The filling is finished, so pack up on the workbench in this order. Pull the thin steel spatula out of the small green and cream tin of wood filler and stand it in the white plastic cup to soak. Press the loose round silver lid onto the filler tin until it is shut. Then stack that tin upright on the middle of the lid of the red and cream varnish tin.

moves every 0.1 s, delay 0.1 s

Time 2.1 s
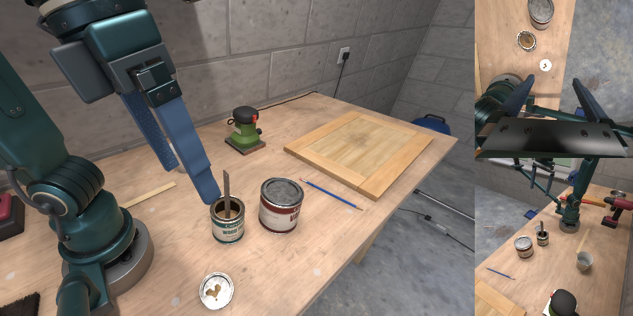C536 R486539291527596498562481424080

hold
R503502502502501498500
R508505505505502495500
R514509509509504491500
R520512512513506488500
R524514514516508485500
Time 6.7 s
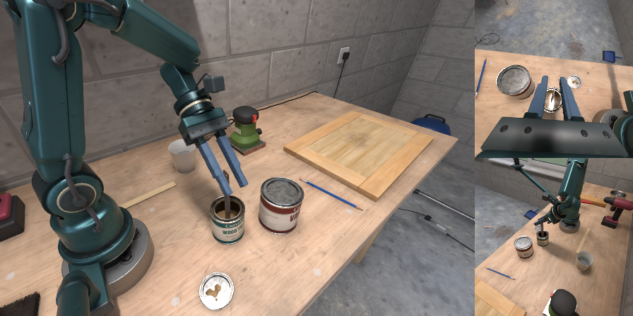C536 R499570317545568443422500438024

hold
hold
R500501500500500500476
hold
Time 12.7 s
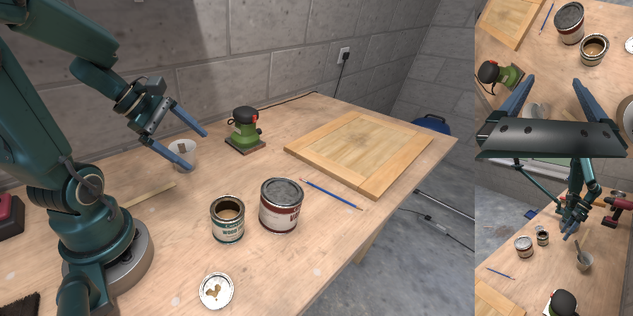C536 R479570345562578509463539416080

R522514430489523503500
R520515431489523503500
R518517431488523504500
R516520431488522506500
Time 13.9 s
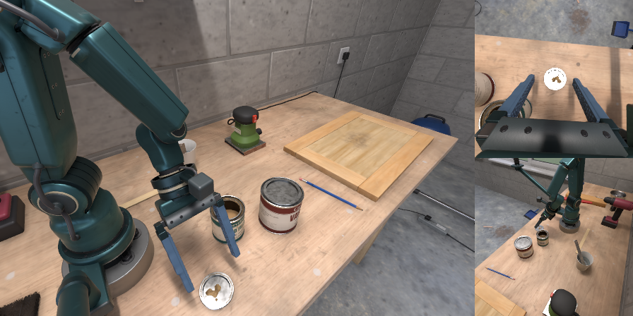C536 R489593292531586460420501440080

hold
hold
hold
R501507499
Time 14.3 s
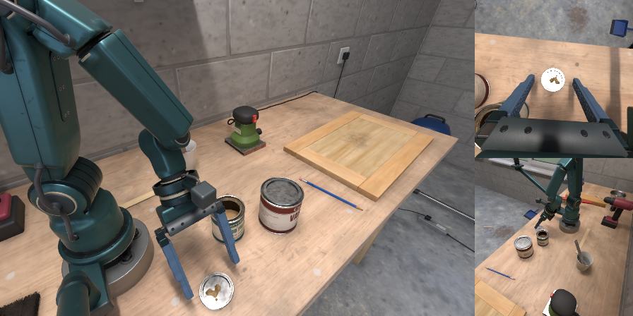C536 R489594292530587460420500440080

R503515497
R504522496
R504524496
R503522497
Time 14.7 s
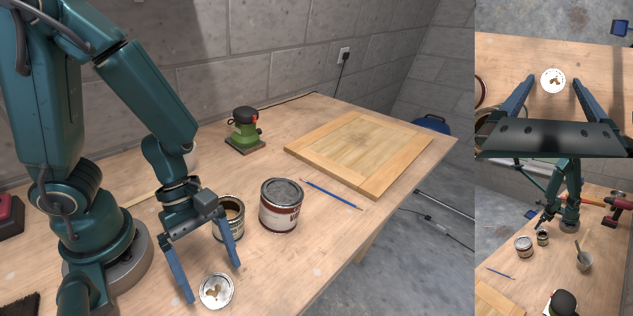C536 R490598291530586460420500440080

R501518499
hold
R500506500
hold
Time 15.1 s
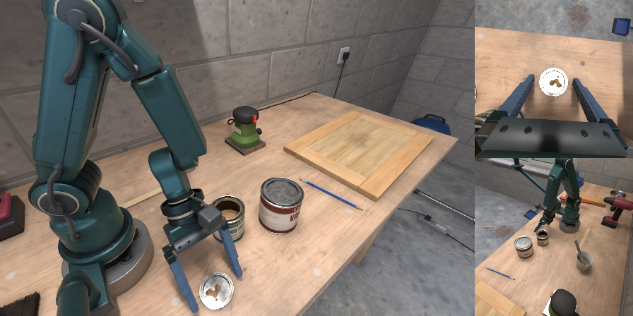C536 R490603290530587460420500440080

R500501500500500500490
hold
hold
hold
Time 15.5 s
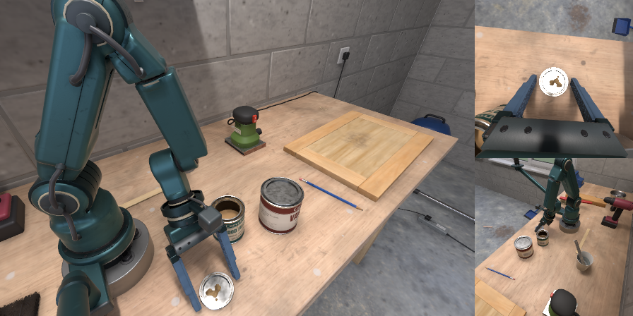C536 R490604290530586460420500440070

R500500500501500500486
hold
hold
hold
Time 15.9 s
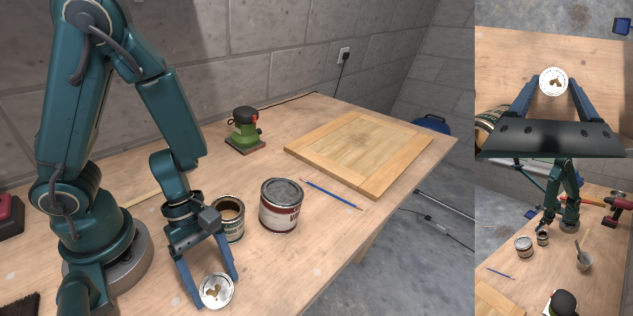C536 R490604290530587460420500440062

R500500500500500500492
hold
hold
hold
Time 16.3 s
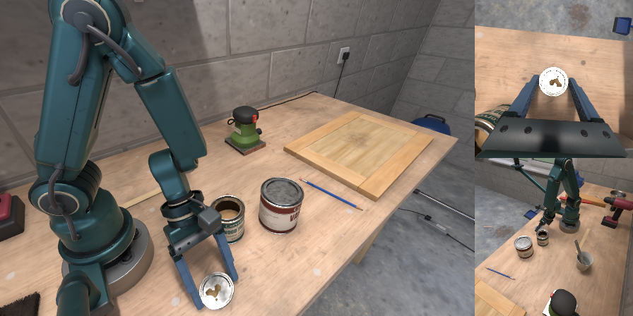C536 R490604290530587461420500440062

R500496499
R500491499
R501484500
R501479502500499500500
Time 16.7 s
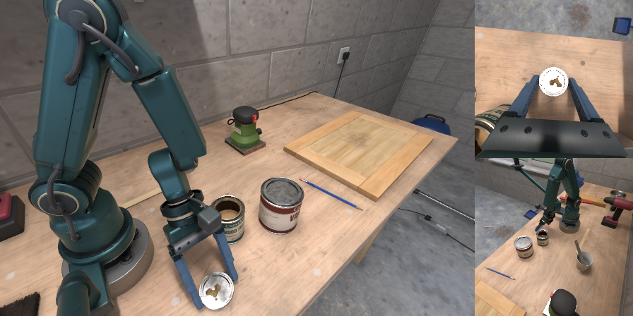C536 R490602290530587461420500440062

R502475506499497500500
R502472510500495500500
R503469516500492501500
R505467521500489501500
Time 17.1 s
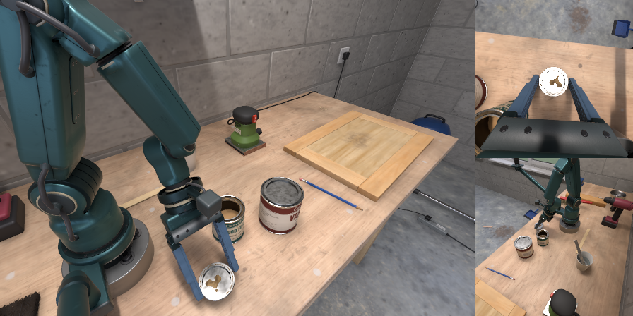C536 R491594292532586461422500437062

R506465528500485500500
R506465534500481500500
R505471538500478500500
R504479539500477500500
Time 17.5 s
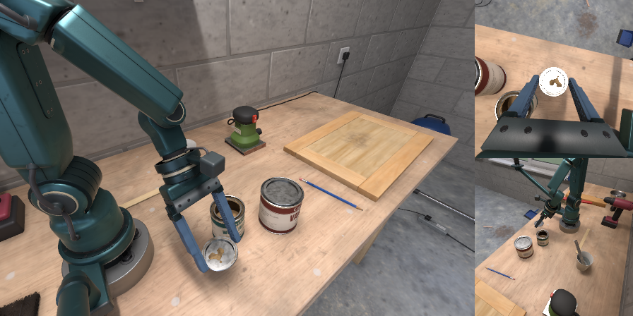C536 R492583300537586466433500426062

R503488534500479500500
R502493527501483500500
R501497517
hold
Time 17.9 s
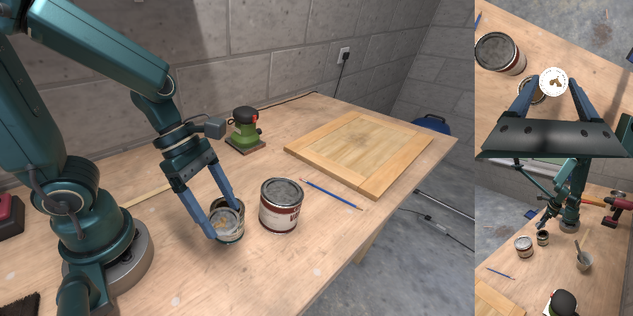C536 R493579311544586475451500413062

R500500503500498500500
hold
hold
hold
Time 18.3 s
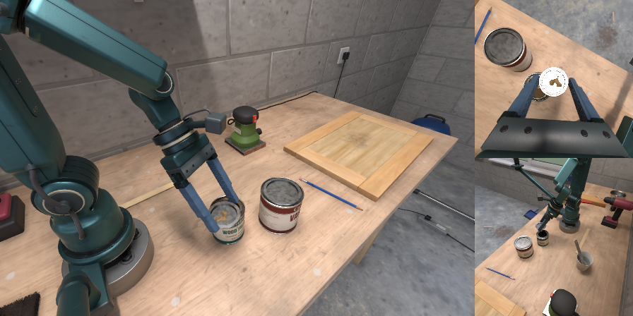C536 R494579312544587477453500412062

R501502511
R502505521
R503510529
R503514528
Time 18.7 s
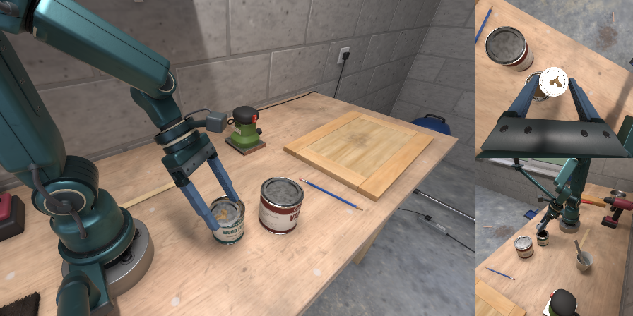C536 R494580316544586476453500412062

R502515521
R501514512
hold
R500505501
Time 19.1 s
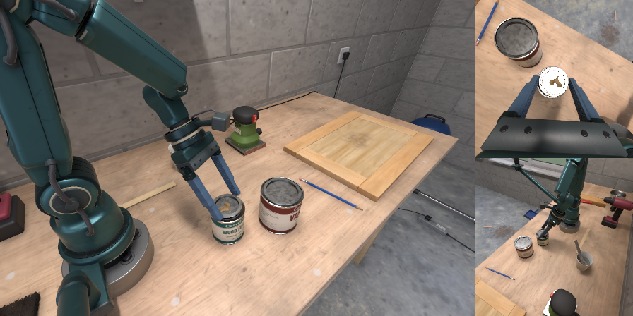C536 R495584322544586476453500412062

hold
hold
hold
R501500500
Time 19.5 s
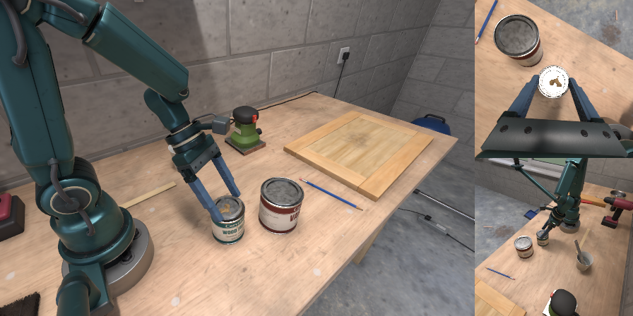C536 R495585322544587477453500412062

R501500500500500500510
hold
hold
hold
